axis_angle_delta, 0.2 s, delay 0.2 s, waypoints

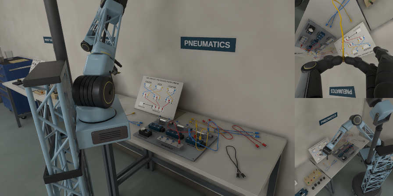R 240 683 397, 60 0 -80, 18 98 13, 5, tips 0 -16 158, 30 96 176, 0 12 161, -30 96 176. Camera 58 -880 795, 23 90 -37, 96 -27 -6

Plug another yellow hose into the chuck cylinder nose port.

position: -1.5 -1.7 11.0; rotation: -0.03 -0.01 -1.00 11.4; gripper: 0.0; thumb: 0.0 1.5 -1.0; index: 0.0 0.0 0.0; middle: 0.0 -2.4 -1.6; ring: 0.0 -0.2 0.1
